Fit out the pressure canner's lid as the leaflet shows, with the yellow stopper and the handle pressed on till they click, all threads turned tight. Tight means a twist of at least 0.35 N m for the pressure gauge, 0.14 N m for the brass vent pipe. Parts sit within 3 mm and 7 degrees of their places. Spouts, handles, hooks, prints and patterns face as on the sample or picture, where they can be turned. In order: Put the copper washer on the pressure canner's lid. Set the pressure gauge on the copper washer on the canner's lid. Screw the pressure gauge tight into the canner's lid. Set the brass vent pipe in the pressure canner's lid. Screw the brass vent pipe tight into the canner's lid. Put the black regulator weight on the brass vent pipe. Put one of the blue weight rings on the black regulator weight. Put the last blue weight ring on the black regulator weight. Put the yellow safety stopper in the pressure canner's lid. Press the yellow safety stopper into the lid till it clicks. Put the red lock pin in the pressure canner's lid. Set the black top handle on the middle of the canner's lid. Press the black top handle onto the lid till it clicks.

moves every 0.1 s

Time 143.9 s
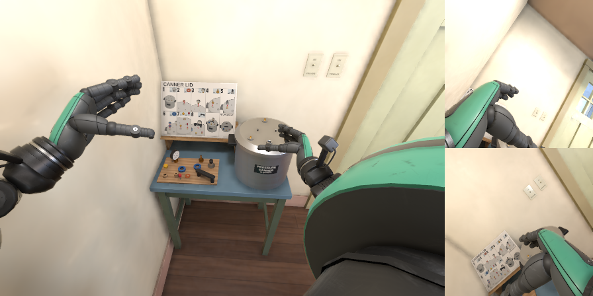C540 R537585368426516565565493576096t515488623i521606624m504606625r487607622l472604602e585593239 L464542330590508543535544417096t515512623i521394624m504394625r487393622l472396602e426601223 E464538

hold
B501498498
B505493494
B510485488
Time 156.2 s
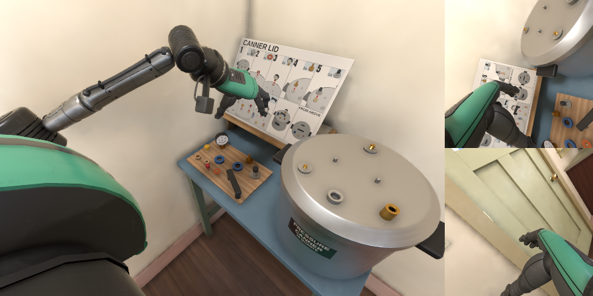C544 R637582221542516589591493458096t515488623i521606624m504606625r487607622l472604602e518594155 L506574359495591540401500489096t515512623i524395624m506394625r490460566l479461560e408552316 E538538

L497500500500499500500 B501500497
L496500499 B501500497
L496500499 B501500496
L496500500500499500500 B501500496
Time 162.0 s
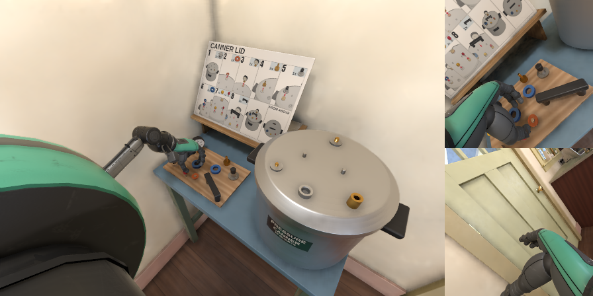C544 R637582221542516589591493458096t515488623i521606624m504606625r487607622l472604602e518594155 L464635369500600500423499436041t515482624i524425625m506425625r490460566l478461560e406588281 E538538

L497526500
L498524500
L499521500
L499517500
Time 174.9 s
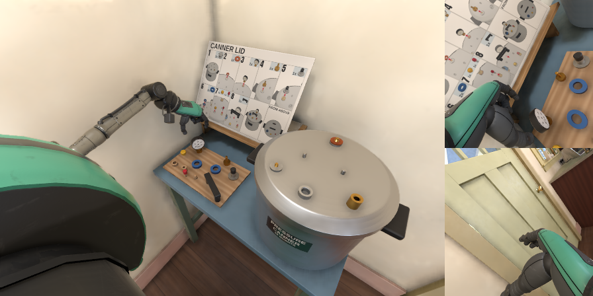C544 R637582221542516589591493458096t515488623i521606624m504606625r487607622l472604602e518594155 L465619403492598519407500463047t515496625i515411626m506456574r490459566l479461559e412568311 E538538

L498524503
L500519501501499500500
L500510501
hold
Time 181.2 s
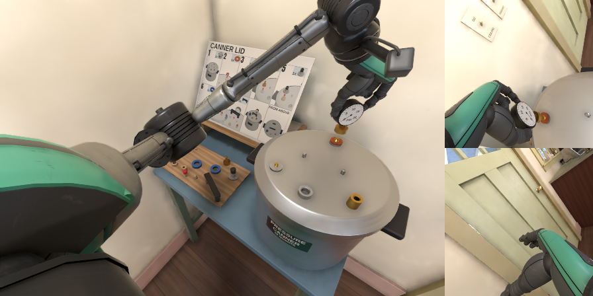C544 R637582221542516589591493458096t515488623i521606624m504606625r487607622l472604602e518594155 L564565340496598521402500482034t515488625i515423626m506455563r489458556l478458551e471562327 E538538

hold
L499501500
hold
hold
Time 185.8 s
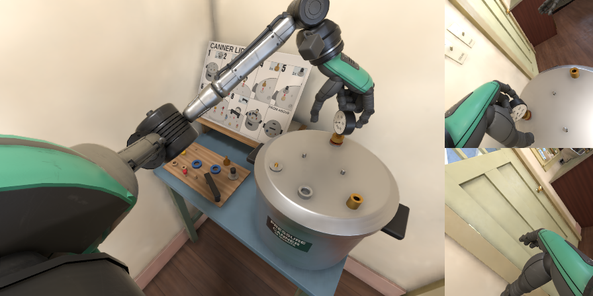C544 R637582221542516589591493458096t515488623i521606624m504606625r487607622l472604602e518594155 L557569338499600501406499535048t515496625i515410625m506457574r490460566l479461559e467562328 E538538

L480500493500493500500
L475500497500491500500i500503501
L476499504500491500500
L482500512499491500500
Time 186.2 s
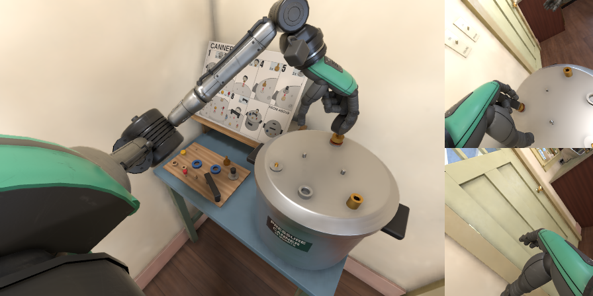C544 R637582221542516589591493458096t515488623i521606624m504606625r487607622l472604602e518594155 L548569337500600501403499524048t515496625i515410625m506457574r490460566l479461559e458565329 E538538

L488500517499491500500
L496500520500491500500i500502500
L504500519500491500500
L512500516500491500500
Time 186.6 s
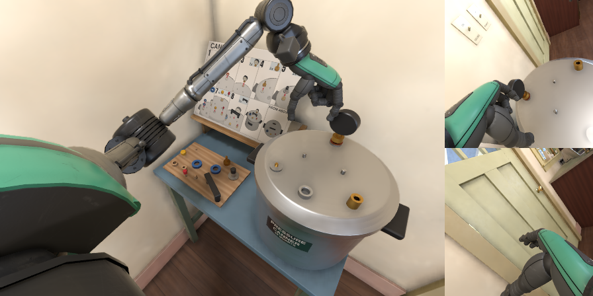C544 R637582221542516589591493458096t515488623i521606624m504606625r487607622l472604602e518594155 L546569344500600500401500512046t515496625i515413626m506457574r490460566l479461559e455564329 E538538

L518500510500491500500
L522500503501490500500i499497500
L524500495501490500500
L522500486500491500500i500496500
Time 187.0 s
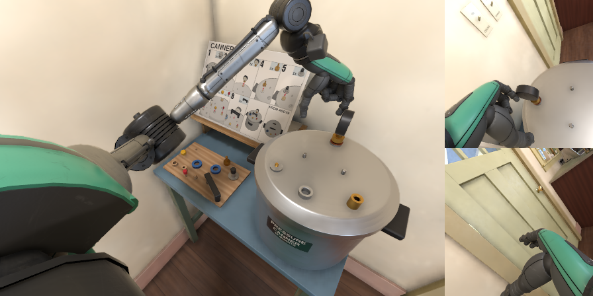C544 R637582221542516589591493458096t515488623i521606624m504606625r487607622l472604602e518594155 L554569346500600500400500498046t515496624i514413626m506457574r490460566l479461559e462563329 E538538

L518500480500491500500i500496500
L510500476500491500500
L503499473500491500500
L494500474500492500500i501499499
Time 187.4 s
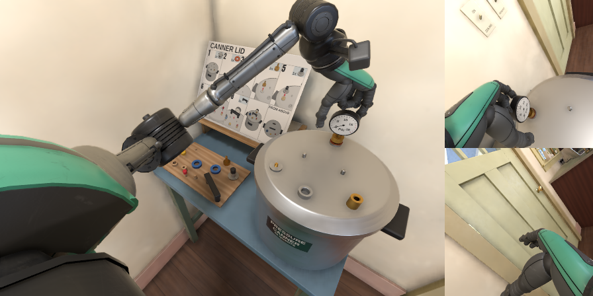C544 R637582221542516589591493458096t515488623i521606624m504606625r487607622l472604602e518594155 L559569337500600500401500484048t515496624i514409626m506457574r490460566l479461559e464565328 E538538

L488500477500492500500
L482500483500491500500
L478499490500491500500i501502500e481501501
L478500499500491501500i501504501
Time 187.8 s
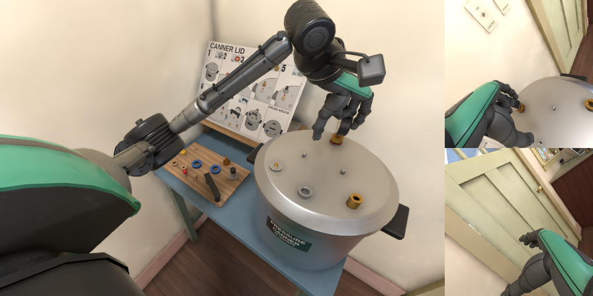C544 R637582221542516589591494458096t515488623i521606624m504606625r487607622l472604602e518594155 L553569330500600500404500472049t515496625i515407625m506457574r490460566l479461559e458567328 E538538

L480500507500491501500
L485500513500491500500i500504501
L491500518500491500500i500503500
L500500520500491500500i499502500
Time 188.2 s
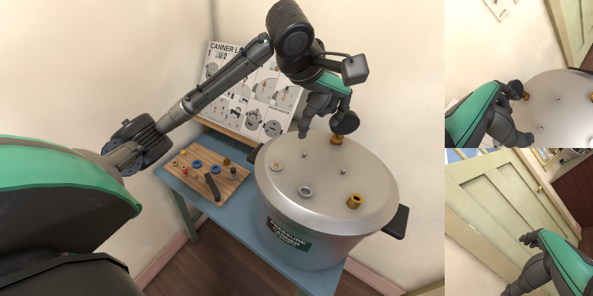C544 R637582221542516589591493458096t515488623i521606624m504606625r487607622l472604602e518594155 L546569334500600501408500460046t515496625i516412626m506457574r490460566l479461559e453566328 E538538

L508500519500491500500
L516500515500491500500i499498500
L521500509500491500500i499497500
L525500501500491500500i499496500
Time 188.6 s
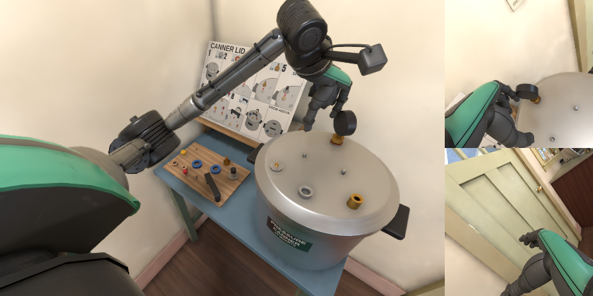C544 R637582221542516589591493458096t515488623i521606624m504606625r487607622l472604602e518594155 L552569341500600500415500448045t515496625i515414626m506457574r490460566l479461559e459565328 E538538

L525500494500491500500i499496500
L523500486500491500500i500496500
L518500480501491500500i501497499
L511500475501491500500
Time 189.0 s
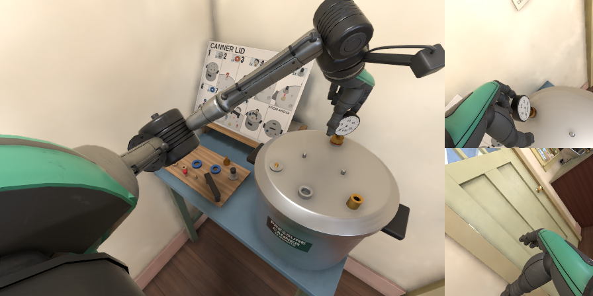C544 R637582221542516589591493458096t515488623i521606624m504606625r487607622l472604602e518594155 L561569336500600500422500437048t515496624i514409625m506457574r490460566l479461559e469564327 E538538

L503500473500491500500
L495500475500491500500i501501500
L488500479500491500500i501503501
L482500486500491500500i501504501e492497503
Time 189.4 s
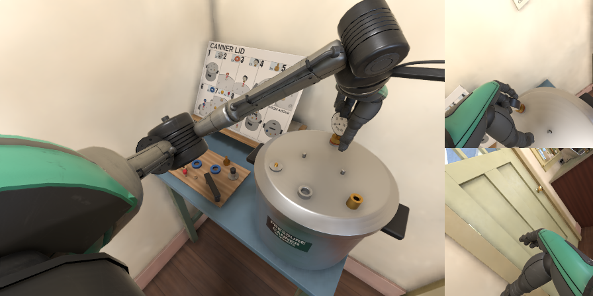C544 R637582221542516589591494458096t515488623i521606624m504606625r487607622l472604602e517594155 L560569326500600501431500427049t515496625i515407625m506457574r490460566l479461559e472566326 E538538

L479500493500491501500e485490508
L480499502500491501500i500504501e483487509
L483500509499491500500i499503500e483486509
L489500516499491500500i499502500e485485508
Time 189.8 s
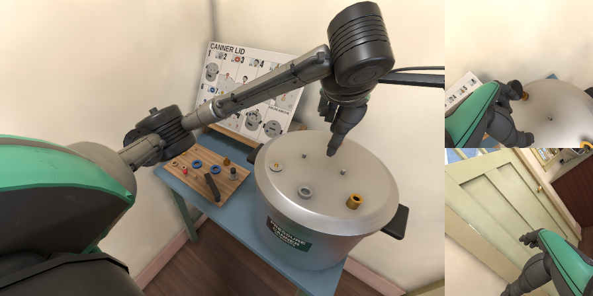C544 R637582221542516589591493458096t515488623i521606624m504606625r487607622l472604602e518594155 L552569326500600500441500419047t515496625i516412626m506457574r490460566l479461559e466561329 E538538

L495500520500491501500e491485507
L504499521500491500500i499498500e501488504
L511500520500491500500i499496500
L519500515500491500500
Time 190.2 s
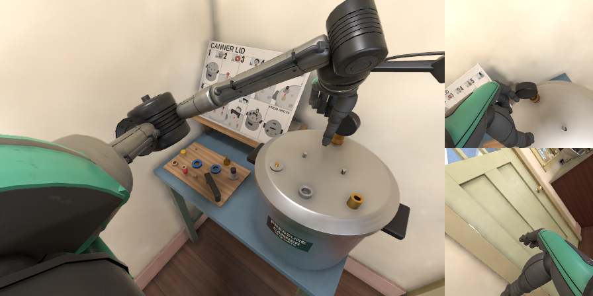C544 R637582221542516589591493458096t515488623i521606624m504606625r487607622l472604602e518594155 L553569334500600500453500412045t515496625i515414626m506457574r490460566l479461559e466556331 E538538

L523500509500491500500i500495499
L523500503501491500500
L519500499501492500500i501497499
L511499498500495500500
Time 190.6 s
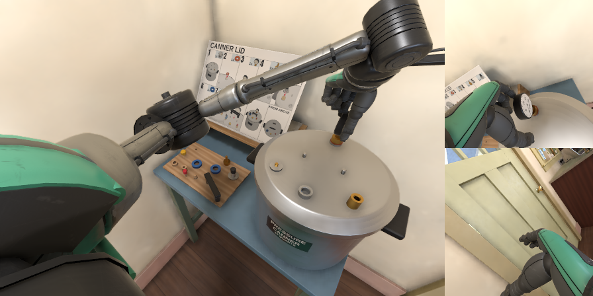C544 R636582221542516589591493458096t515488623i521606624m504606625r487607622l472604602e518594155 L561569336499600500465500406047t516496625i514410625m506457574r490460566l479461559e476555329 E538538

hold
hold
hold
L500500501501504499500t499495500i500503501
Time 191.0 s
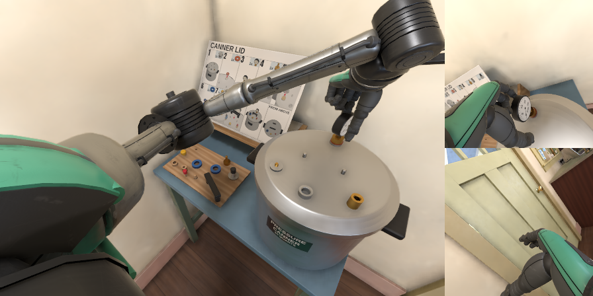C544 R637582221542516589591493458096t515488623i521606624m504606625r487607622l472604602e518594154 L562569336499600500466500406048t515496624i515409625m506457574r490460566l479461559e477554328 E538538

L500501503501507499500t499489500
L500501504500508500500t500489500
L500501505500508500500t500490500i501500500
L501501505500509500500t501500500i501504500
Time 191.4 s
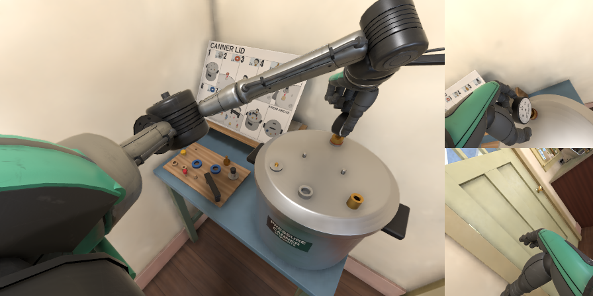C544 R637582221542516589591493458096t515488623i521606624m504606625r487607622l472604602e518594155 L562570337500600501456501410036t515485625i515411626m506457574r490460566l479461559e474555329 E538538

L502501504500510500500t501488498i501518499m500500498r500500498l500500498
L502500504500510500500t502474494i502533495m500500497r500500497
L501500503500511500500t503464489i504540491m500500497l501500497
L501501503500511500500t502474492i504529492m500500497r500500497
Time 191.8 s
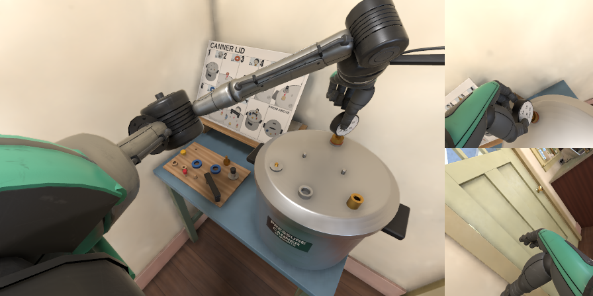C544 R636582221542516589591493458096t515488623i521606624m504606625r487607622l472604602e518594154 L563570339499600501444500417008t517467622i515431624m506457571r490460563l479461557e471555330 E538538

L502500502500512500500t498515503i500494501m500500502r500500502l500500502
L501500502500518500500t497519504i499490502r500500502l500500502
L501501501500525499500t496520503i498488502m500500502r500499503
L500500501500528499500t499509501i499494501m500500502r500500502l500500501e483500503
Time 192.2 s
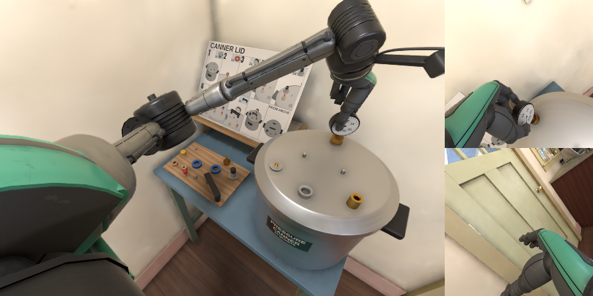C544 R636582221542516589591494458096t515488623i521606624m504606625r487607622l472604602e518594155 L563570340500600501424500435027t515483625i515425626m506457573r490460565l479461559e467556331 E538538

L500499501500529500500t500499500i499500500r500500501
L500499501500532500500t501495499i500503499
L500500500499534500500
L500500501500533500500
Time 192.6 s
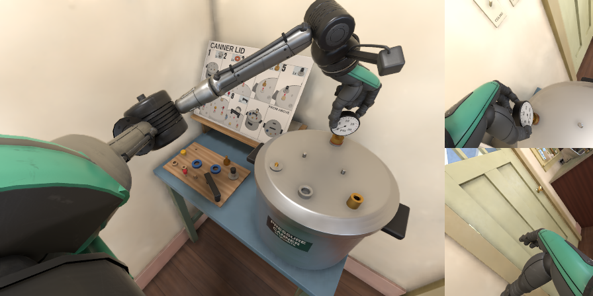C544 R637582221542516589591493458096t515488623i521606624m504606625r487607622l472604602e518594155 L564570340500600501403500474028t517484625i514424625m506457574r490460566l478461559e463556331 E538538

L501500501500531500500
L501500500500527500500t498490498i502509499m500500499r500500499l500500499
L501499500500523500500t498481496i503518497m500500497r500500497l501500497
L501500500500520499500t498473494i504525494
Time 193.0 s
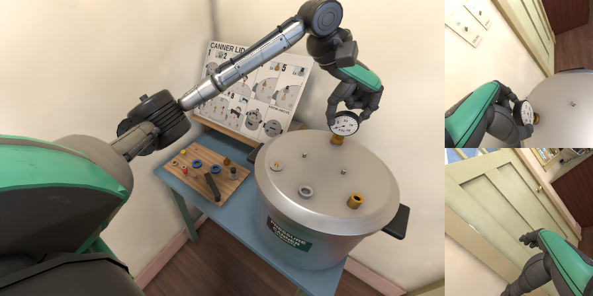C544 R637582221542516589591493458096t515488623i521606624m504606625r487607622l472604602e518594155 L564570340500600501401499512027t521483624i514425625m506457573r490460565l478461558e465556331 E538538

L501500499500517499500t497475494m500500497r500500497
L500499499500513500500t495478495i504520495m500500497r500500497l501500498
L500499499500509501500t493486497i503515497m500500497l501500498
L500499498500506500500t491490498i502511498m500500497r500500497l500500498
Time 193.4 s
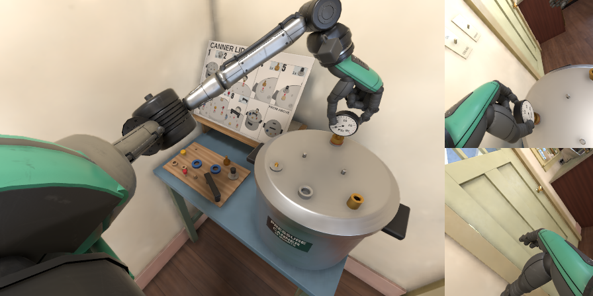C544 R636582221542516589591493458096t515488623i521606624m504606625r487607622l472604602e518594154 L564571341500600501404500530022t525479624i514426625m506457569r490460561l479461555e468555330 E538538

Lt491493499i502508499m500500497r500500497l500500498
Lt491495499i502506499m500500497l500500498
Lt491496500i502505500m500499498r500499499l500499499
Lt492497500
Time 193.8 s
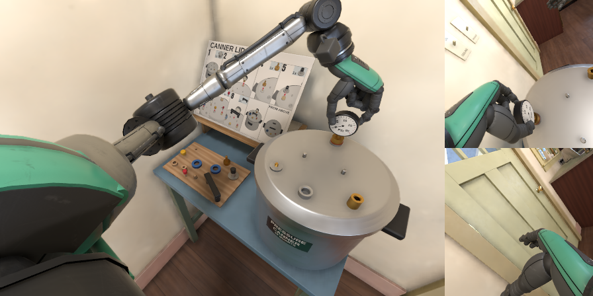C544 R637582221542516589591493458096t515488623i521606624m504606625r487607622l472604602e518594154 L564570341501600501405500531024t525480624i514425625m506456566r490460559l479460553e468555330 E538538

L500499499500501501500t492501500i502500500m500499502r500499501l500500501
L500500499500500501500t490509500i501492500m500500506r500500502l500501503
Lt490515500i501486500m500500506r500500505
L499499499500500500500t490515500i502486500m500500506
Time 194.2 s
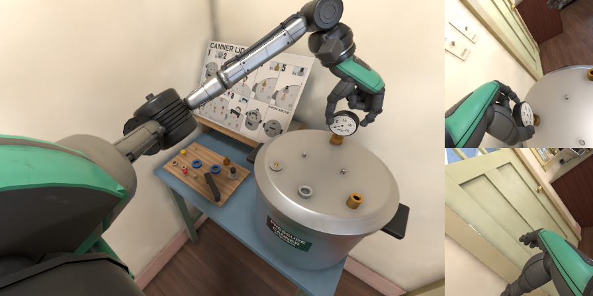C544 R637582221542516589591494458096t515488623i521606624m504606625r487607622l472604602e518594155 L564570340500600501405500531038t520489625i515415626m506456571r490460562l478461556e468555331 E538538

L499499502500499500500t491513500i501492500m500500504r500500503l500500502
L499498502r500500502
L500490501500499500500t500501500r500500502l500500502
L500480500
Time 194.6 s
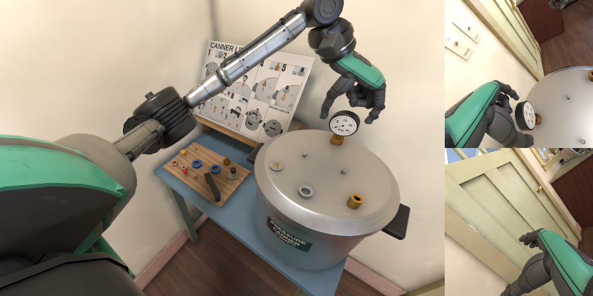C544 R637582221542516589591493458096t515488623i521606624m504606625r487607622l472604602e518594154 L564568340500600501404500529049t514498624i515410625m506456574r490460565l478461558e468554330 E538538

L500476499t502497500l501500502
L499478499r500500501
L499487500
L500494500
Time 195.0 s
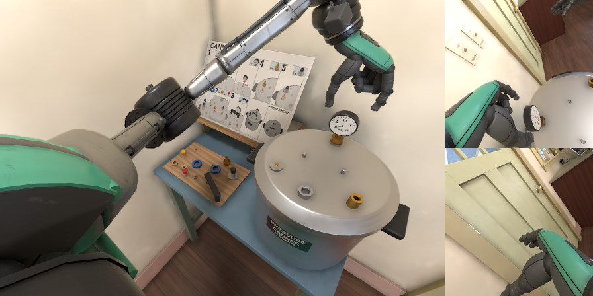C544 R637582221542516589591493458096t515488623i521606624m504606625r487607622l472604602e518594155 L564560340500600501404500529047t515496624i515410625m506456574r490460566l479461559e470551331 E538538

hold
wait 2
Lt500502500i501498500m500500504
Lt500507500i503492500m499497521
Lt500512499i506490500m498475542
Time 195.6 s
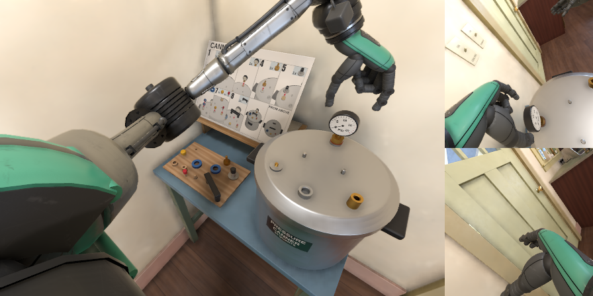C544 R637582221542516589591493458096t515488623i521606624m504606625r487607622l472604602e518594155 L564560340500600501404500529050t515498624i516408626m506457580r490460566l479461559e470550331 E538538

Lt500514499i506490500m499452545
L500500500t500511499i505492499m501442530
Li503494499m502462510
Lm502479501
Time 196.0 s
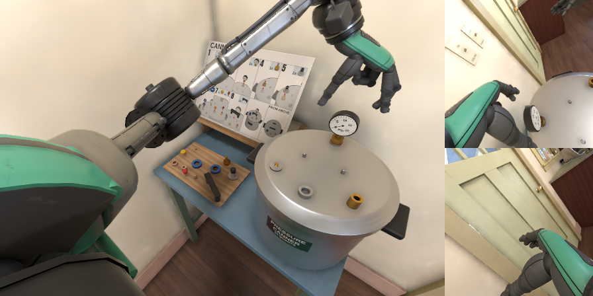C544 R637582221542516589591493458096t515488623i521606624m504606625r487607622l472604602e518594155 L564560340500600501404500529096t515512623i523396625m506401626r490460566l479461559e470550331 E538538

hold
hold
hold
hold
L492494502500498500500t500494501i500505501m500501499
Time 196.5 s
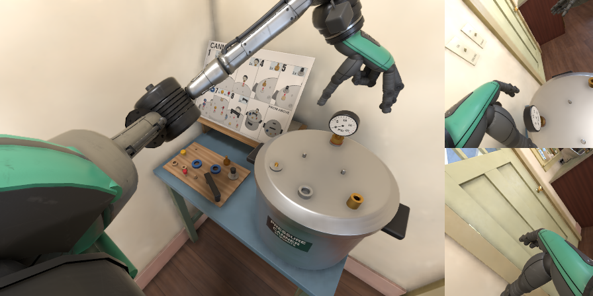C544 R637582221542516589591493458096t515488623i521606624m504606625r487607622l472604602e518594155 L564560340500600501404500529096t515512623i524394624m507394626r490460566l479461559e470551331 E538538

L483490505500496500500t500487501i500510501m500507499e484495504
L471494508499490500500t500483502i500515501m500512500
L464502511499485500500t500485501i500512500m500513500
L461508512499482500500t500486500i500512500m500513500
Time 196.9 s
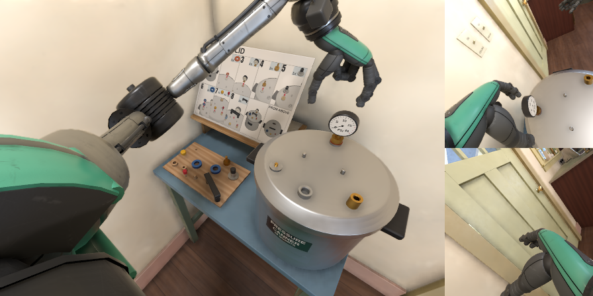C544 R637582221542516589591493458096t515488623i521606624m504606625r487607622l472604602e518594155 L553559344500600500401500516075t515496625i524409625m507405625r490460566l479461559e459551333 E538538

L463510513499481500500t500489500i500512500m500512500
L466512512498481501500t500490500i500512500m500512500
L468513512498482501500t500491500i500511500m500512500
L469513512499482500500t500498500i500505500m500511500
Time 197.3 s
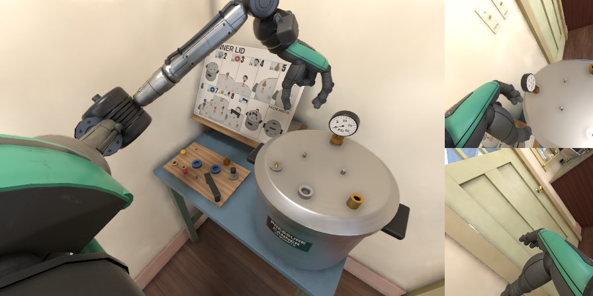C544 R637582221542516589591493458096t515488623i521606624m504606625r487607622l472604602e518594154 L539563349500600498401500489047t515484625i524423625m507420625r490460566l479461559e442554331 E538538

L470514512499482500500t500498500i500504500m500505500
L471515512499481500500t500498500m500504500
L472515512499481500500t500493499i500505499m500502499r500500499
L473515513499482500500t500499500i500501500m500501500r499500500
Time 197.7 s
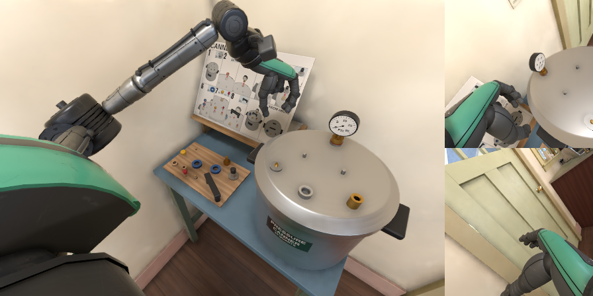C544 R637582221542516589591493458096t515488623i521606624m504606625r487607622l472604602e518594154 L527570354502600497407500463038t515480624i524427625m507426625r490460566l479461559e428554327 E538538

L475516513499482500500t500495500i500503500m500503500
L476518513499481499500t500501500i500498500m500500501
L476518513499481499500i500499500
L477518513499482499500
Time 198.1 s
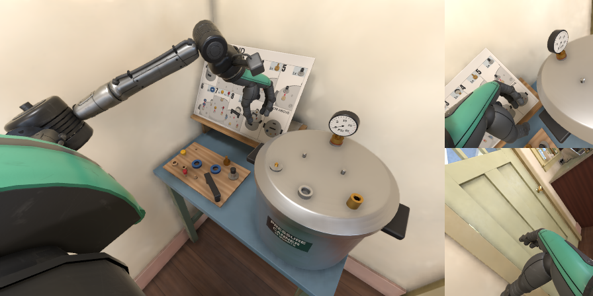C544 R637582221542516589591493458096t515488623i521606624m504606625r487607622l472604602e518594154 L516577359504600496421501439036t515478624i524427625m507428625r490460566l479461559e416551322 E538538

L478519513499482499500
L479520513499481499500
L480521513499481500500
L481522513499482500500
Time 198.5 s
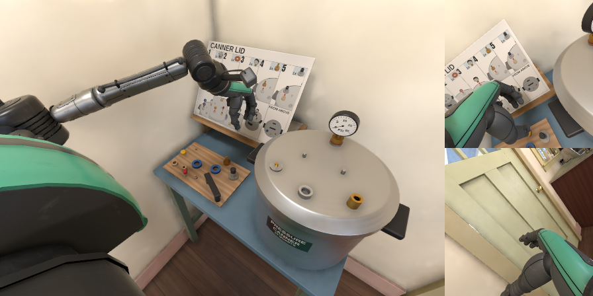C544 R637582221542516589591493458096t515488623i521606624m504606625r487607622l472604602e518594155 L507585365506600496440500420037t515479624i524427625m507427626r490460566l479461559e410547318 E538538

L482523514500482499500
L482524514500481499500
L484525514500481499500
L485526514500481499500
